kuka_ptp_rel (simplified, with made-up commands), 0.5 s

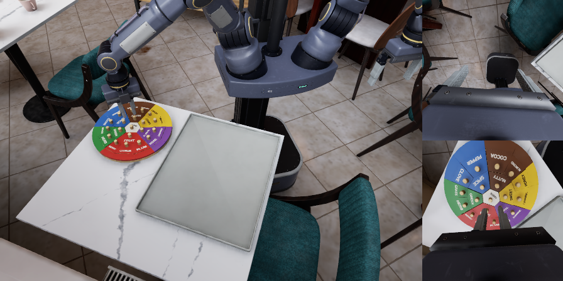R joints 22 35 -67 94 36 54 70, 210 -618 858, 0 0 -100, -22 97 0, 24. L joints -25 15 -10 100 -18 71 21, 418 171 1025, 0 0 -100, 0 -100 0, 110. Torso joints 478. Base. Camera 944 -489 1532, -62 14 -77, 22 98 0

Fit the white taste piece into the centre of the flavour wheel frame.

R: PTP_REL {A1 -19.99, A2 -12.74, A3 -10.05, A4 0.57, A5 -16.53, A6 6.71, A7 -5.20}
R: GRIP(80.9)
L: PTP_REL {A1 -0.01, A2 0.01, A3 0.01, A4 -0.07, A5 0.01, A6 0.07, A7 0.00}
